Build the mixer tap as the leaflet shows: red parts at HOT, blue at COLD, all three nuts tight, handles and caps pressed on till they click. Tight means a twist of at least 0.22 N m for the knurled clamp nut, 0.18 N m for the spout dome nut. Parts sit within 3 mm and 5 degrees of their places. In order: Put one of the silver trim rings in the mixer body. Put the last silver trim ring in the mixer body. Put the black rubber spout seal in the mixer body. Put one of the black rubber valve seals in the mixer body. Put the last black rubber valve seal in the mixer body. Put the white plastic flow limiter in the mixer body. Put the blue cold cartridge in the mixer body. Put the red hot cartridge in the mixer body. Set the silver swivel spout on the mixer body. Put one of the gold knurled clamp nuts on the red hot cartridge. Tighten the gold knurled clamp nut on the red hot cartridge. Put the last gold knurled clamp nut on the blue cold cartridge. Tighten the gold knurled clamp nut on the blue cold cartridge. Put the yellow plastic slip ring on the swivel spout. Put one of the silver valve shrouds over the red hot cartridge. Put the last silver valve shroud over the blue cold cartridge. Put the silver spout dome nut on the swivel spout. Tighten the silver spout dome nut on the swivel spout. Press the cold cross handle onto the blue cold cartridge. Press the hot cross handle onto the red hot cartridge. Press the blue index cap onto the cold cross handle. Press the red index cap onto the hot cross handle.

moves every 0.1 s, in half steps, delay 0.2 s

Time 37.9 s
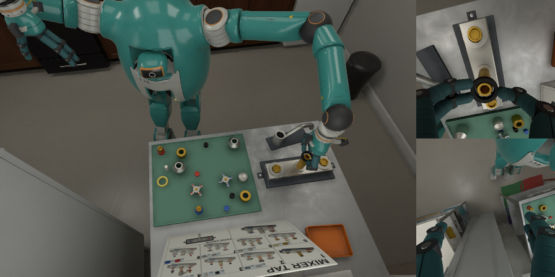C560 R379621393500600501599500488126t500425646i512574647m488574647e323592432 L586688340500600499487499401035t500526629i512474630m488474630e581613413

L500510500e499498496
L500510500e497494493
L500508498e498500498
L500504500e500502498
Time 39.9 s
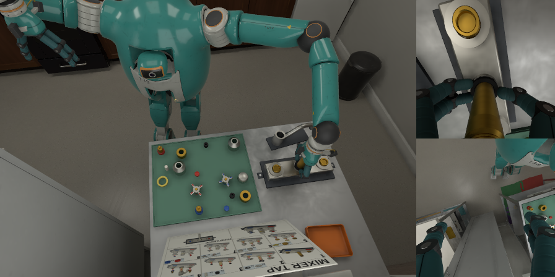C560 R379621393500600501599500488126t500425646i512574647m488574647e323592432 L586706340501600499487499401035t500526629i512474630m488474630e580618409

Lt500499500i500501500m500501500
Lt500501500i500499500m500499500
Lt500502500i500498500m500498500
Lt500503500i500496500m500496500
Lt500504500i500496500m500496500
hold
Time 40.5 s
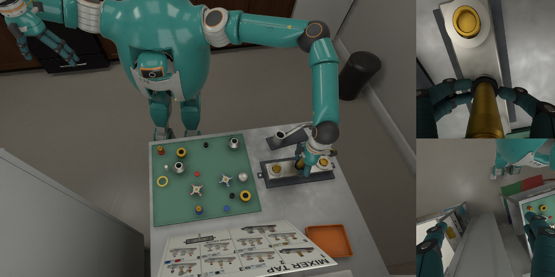C560 R379621393500600501599500488126t500425646i512574647m488574647e323592432 L586706340501600499487499401038t500528630i512472630m488473630e580618409

Lt500503500i500499500
hold
hold
L500498500
L500490500
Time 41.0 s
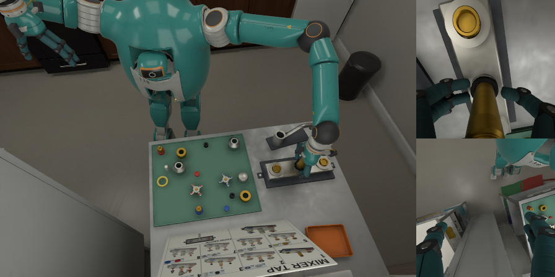C560 R379621393500600501599500488126t500425646i512574647m488574647e323592432 L586706340501600499487499401045t500531630i512469630m488469630e580618409

L500480500
L500476500
L500480500
L500488500
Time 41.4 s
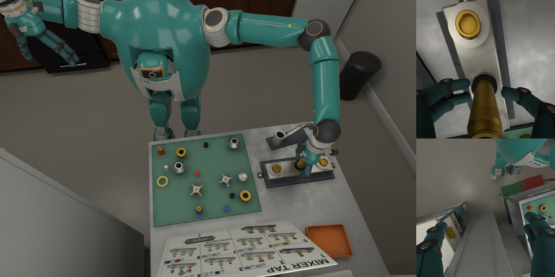C560 R379621393500600501599500488126t500425646i512574647m488574647e323592432 L586703340501600499487499401045t500532630i512469630m488469630e580617409

hold
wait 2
Lt500502502i500498502m500498502
Lt500510510i500489510m500489510
Lt500526516i500473516m500474516
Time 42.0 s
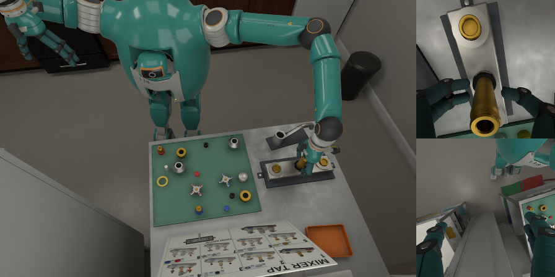C560 R379621393500600501599500488126t500425646i512574647m488574647e323592432 L586701340501600499487499401045t500532630i512469630m488469630e580616410

Lt500533514i500468514m500468514
Lt500529507i500473507m500473507
Lt500520500m500485502
Li500490500m500490500
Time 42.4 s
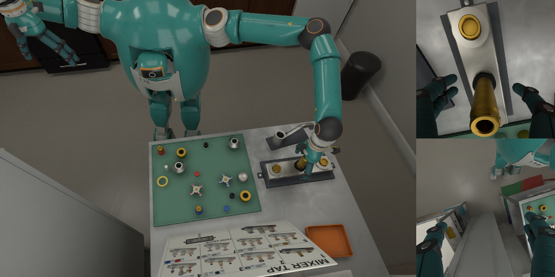C560 R379621393500600501599500488126t500425646i512574647m488574647e323592432 L586701340501600499487499401103t500560646i512440647m488440647e580616410

Lt500505499
Lm500497499
L500492500t500489500i500510500m500509500
L500480500t500488500i500512500m500512500
L500464500t500489499i500510499m500511499
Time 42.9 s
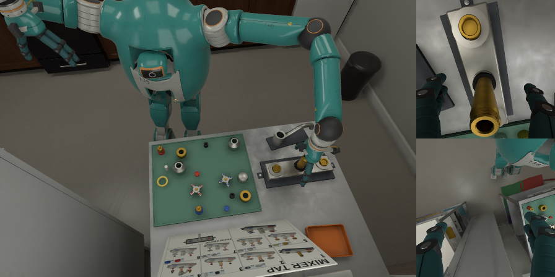C560 R379621393500600501599500488126t500425646i512574647m488574647e323592432 L586701340501600499487499401126t500575646i512426647m488426647e580616410

L500448500t500492499i500509499m500510499
L500438500t500494500i500510500m500511500
L496432497t500494500i500511500m500512500
L489436494502502500500t500494500i500511500m500512500
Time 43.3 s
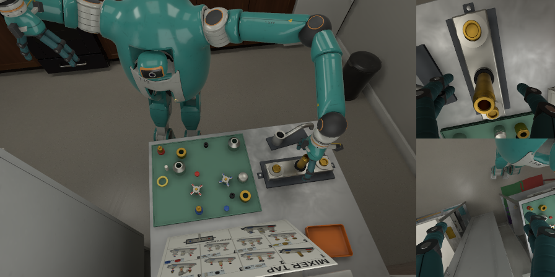C560 R379621393500600501599500488126t500425646i512574647m488574647e323592432 L586694340501600499487499401105t500562645i512439647m488440647e580614412

L473446488502506500500t500493500i500511500m500512500
L456468481500510500500t500493500i500511500m500512500
L443496475500512500500t500492500i500511500m500512500
L437514473502512500500t500492500i500512500m500512500e485498467
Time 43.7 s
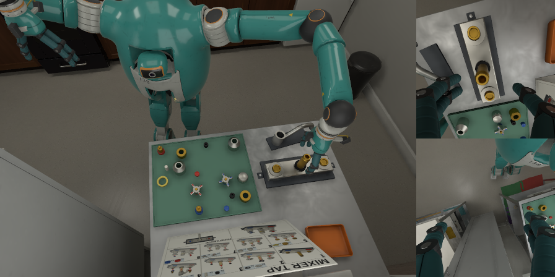C560 R379621393500600501599500488126t500425646i512574647m488574647e323592432 L583681339500600499485499401083t500554646i512452647m488454647e580611413

L435524472502510500500t500491500i500512500m500512500
L435524474500510500500t500491500i500512500m500512500
L437528477500510500500t500490500i500513500m500512500
L439526475500510500500t500488500i500511500m500505500
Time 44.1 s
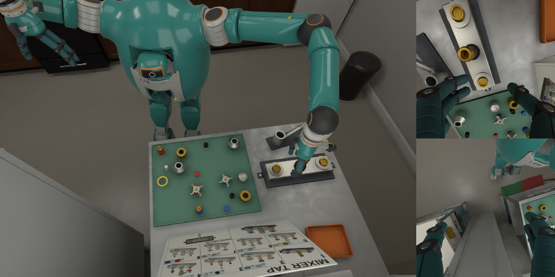C560 R379621393500600501599500488126t500425646i512574647m488574647e323592433 L570682333500600500477500403061t500545646i512466647m488468647e577611407

L439526473502510500500t500488500i500506500m500505500
L437526473502510500500t500488500i500504500m500503500
L437526473500510500500t500497500m500502500
L437526475500512500500t500497499i500505499m500505499
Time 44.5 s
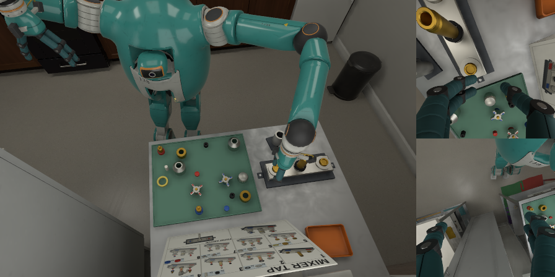C560 R379621393500600501599500488126t500425646i512574647m488574647e323592432 L557688328500600501470501405037t500532646i512478647m488478647e573614399

L439526475500512500500t500496500i500501500m500501500
L439526473500510500500t500497499i500502499m500502499
L437526473500510500500t500494499i500503499m500503499
L439526473500510500500t500499500i500499500m500499500
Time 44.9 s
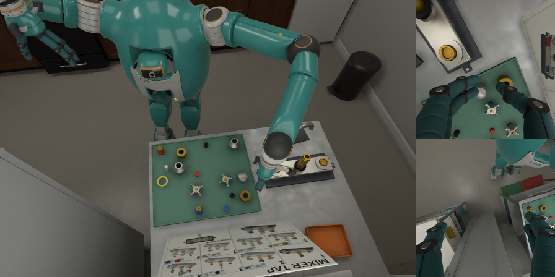C560 R379621393500600501599500488126t500425646i512574647m488574647e323592432 L543694322501600501462501408027t500526645i512482647m488482646e567617390

L441528475500510500500t500497500i500501500m500501500e461512462
L445528476500510500500t500499501i500498501m500498501
L451524479500510500500t500498500i500501500m500501500
L464524485t500500501i500498500m500498500
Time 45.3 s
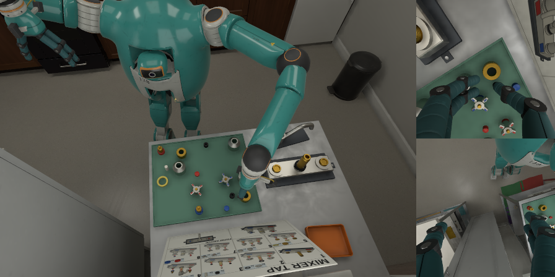C560 R379621393500600501599500488126t500425646i512574647m488574647e323592432 L530700316501600502455502411022t500522645i512482646m488482646e559621381

L477522491500504500500m500499500
L489516494
hold
hold
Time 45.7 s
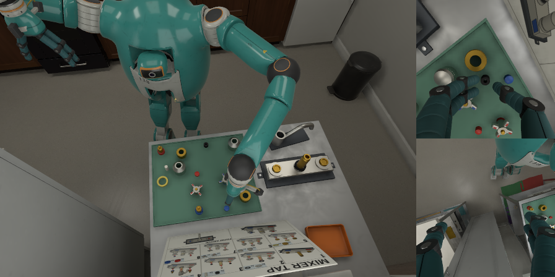C560 R379621393500600501599500488126t500425646i512574647m488574647e323592432 L522705313501600502450502413022t500521646i512481646m488481646e553624376

L500500502
Lt500500499
hold
hold
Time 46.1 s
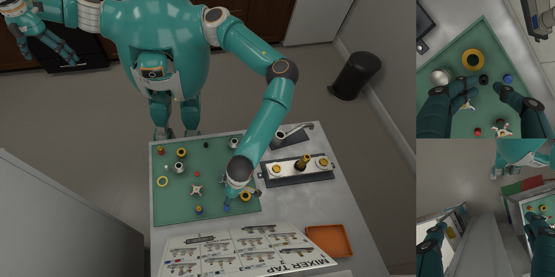C560 R379621393500600501599500488126t500425646i512574647m488574647e323592432 L521706313501600502450502413023t500521646i512480646m488481646e552624375

L500516502498500500500
L499530504
L497530504
L498520500
hold
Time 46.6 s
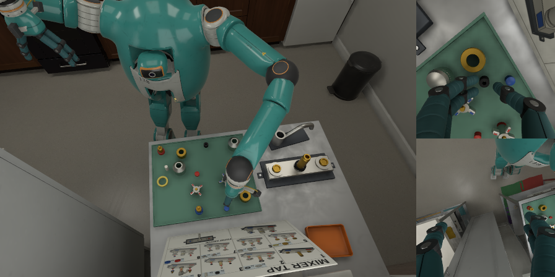C560 R379621393500600501599500488126t500425646i512574647m488574647e323592432 L521709313501600501450502413023t500521645i512480646m488481646e552626375

hold
hold
hold
hold
Lt500496500i500504500m500504500
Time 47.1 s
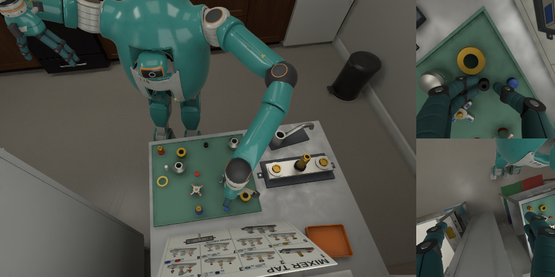C560 R379621393500600501599500488126t500425646i512574647m488574647e323592432 L521712313501600501450502413023t500521645i512480646m488481646e552627375

hold
Lt500496500i500504500m500504500
Lt500496500i500505500m500504500
Lt500496500m500504500
Lt500496500i500505500m500504500
Lt500499500i500501500m500501500
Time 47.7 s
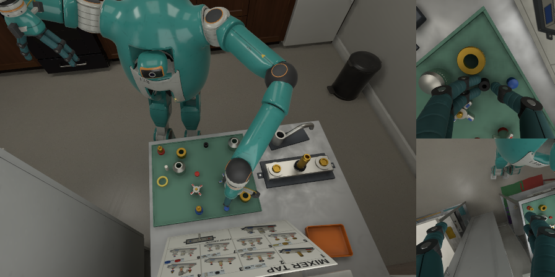C560 R379621393500600501599500488126t500425646i512574647m488574647e323592432 L521712313501600501450502413014t500516645i512485646m488485646e552627375

Lt500497499i500503499m500503499
Lt500495498i500504498
Lt500494498i500505498m500505498
L500498500
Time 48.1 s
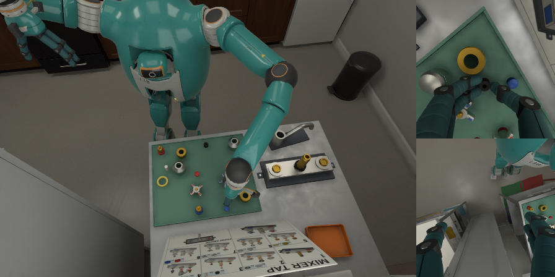C560 R379621393500600501599500488126t500425646i512574647m488574647e323592432 L521712313501600501450502413012t500515646i512486647m488486647e552627375

L500490500
L506474503
L515456506
L538446514
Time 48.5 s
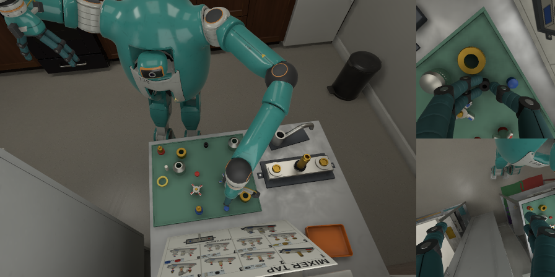C560 R379621393500600501599500488126t500425646i512574647m488574647e323592432 L521711313501600501450502413011t500515645i512487647m488487646e552627375

L567446524
L588452533
L596454534
L598458535
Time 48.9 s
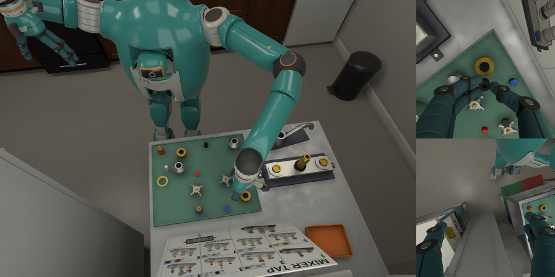C560 R379621393500600501599500488126t500425646i512574647m488574647e323592433 L529700316501600501450501413011t500515645i512487647m488487646e559621381

L598460535
L600458535
L600458535
L600460535e525478548
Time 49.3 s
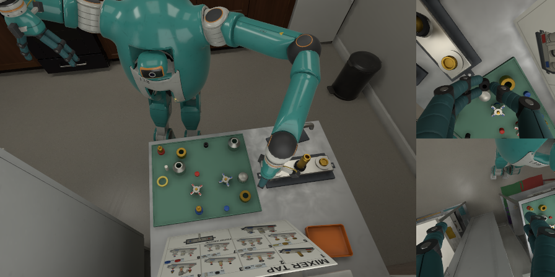C560 R379621393500600501599500488126t500425646i512574647m488574647e323592432 L550691323501600501450501413011t500515645i512487647m488487646e570616393

L598460533
L600462533
L602472535
L600496535
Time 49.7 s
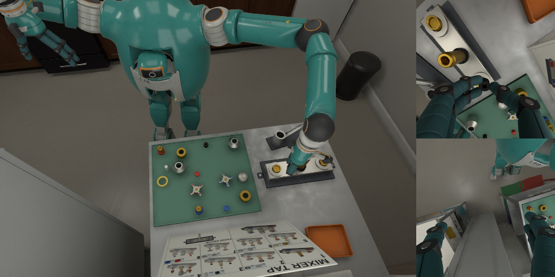C560 R379621393500600501599500488126t500425646i512574647m488574647e323592432 L572681331500600501450501413011t500515645i512487647m488487646e576612404

L594530532
L589556529
L581568526
L566564522498500498500
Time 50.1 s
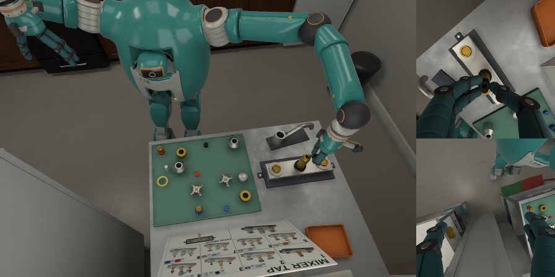C560 R379621393500600501599500488126t500425646i512574647m488574647e323592432 L593681338500600502450501413011t500515645i512487647m488487646e579613410

L542552514
L523534507
L508516503
hold
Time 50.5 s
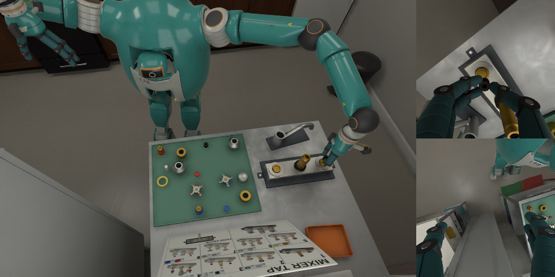C560 R379621393500600501599500488126t500425646i512574647m488574647e323592432 L607693343501600501450502413011t500515645i512487647m488487646e580617410

hold
hold
L502502500498500502500
L502506500495500503500
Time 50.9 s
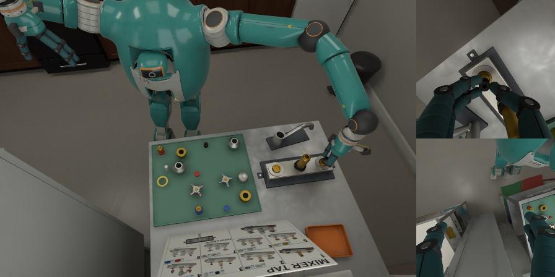C560 R379621393500600501599500488126t500425646i512574647m488574647e323592432 L608696344501600501450501413011t500515645i512487647m488487646e580618410

L504508501495500503500
L502510500495500503500
L500510500497500504500
L500510502
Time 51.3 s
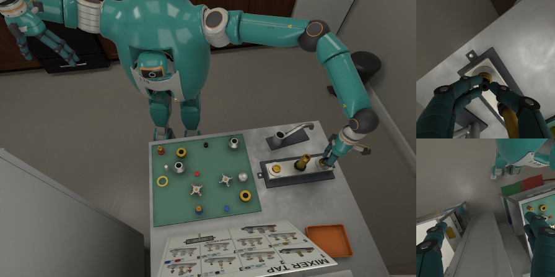C560 R379621393500600501599500488126t500425646i512574647m488574647e323592432 L609697344499600498450498413011t500515645i512487647m488487646e581618410

L500508500
L500504500
hold
L500500500
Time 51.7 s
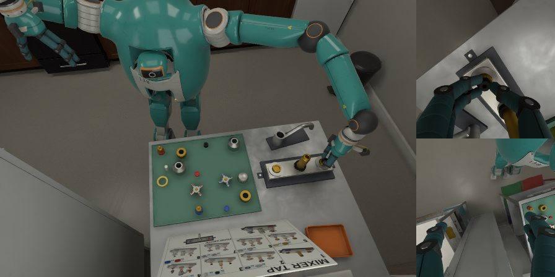C560 R379621393500600501599500488126t500425646i512574647m488574647e323592432 L609699344497600498450497414011t500515645i512487647m488487646e581619410

hold
Lt500497499i500502499m500502499
Lt500499500i500501500m500501500
Lt500502500i500498500m500498500
Lt500503500i500497500m500497500
Lt500504500i500496500m500496500
